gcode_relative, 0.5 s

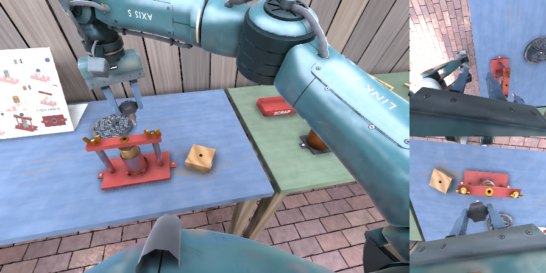R 493 105 1076, 0 -1 -100, -30 95 -1, 43. L 340 307 1156, -1 -1 -100, 94 -34 -1, 40. Base. Camera 109 -15 1327, 70 -13 -71, -18 -98 0

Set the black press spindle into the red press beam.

T1 G91 G1 X-23.0 Y27.8 Z-0.1 A-0.2 B0.0 C12.2 S32.6
